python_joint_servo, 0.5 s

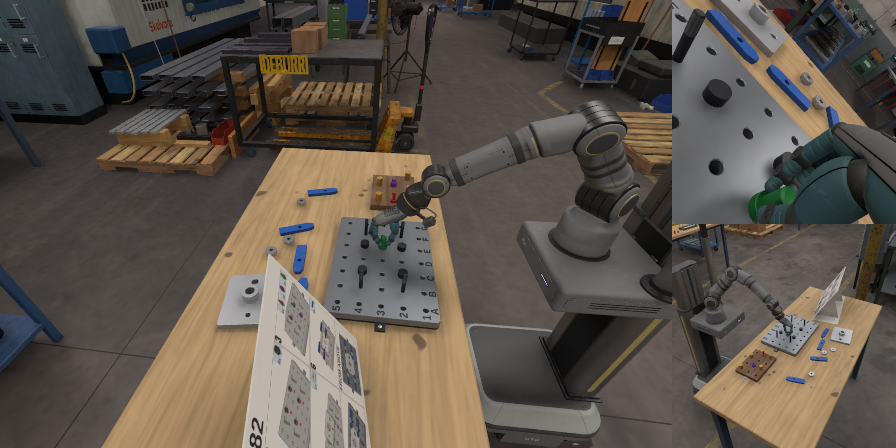R joints -32 35 -30 92 23 21 -5, 604 81 50, 0 0 -100, 100 -3 0, 11, tips 12 26 105, 18 48 106, 3 50 106. Torso joints 506. Base. Camera 656 762 633, 9 -79 -61, -99 -10 -1
arm.servo_j([-0.554, 0.611, -0.515, 1.607, 0.401, 0.365, -0.082])
arm.gripper.move(0.011)
arm.move_thumb(0.012, 0.026, 0.105)
arm.move_index(0.018, 0.048, 0.106)
arm.move_middle(0.003, 0.050, 0.106)
torso.move(0.506)
base.move(0.000, 0.000, 0.000)

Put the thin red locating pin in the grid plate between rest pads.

arm.servo_j([-0.551, 0.611, -0.514, 1.607, 0.401, 0.365, -0.084])
arm.gripper.move(0.028)
arm.move_thumb(0.013, 0.019, 0.105)
arm.move_index(0.017, 0.060, 0.106)
arm.move_middle(0.003, 0.059, 0.106)
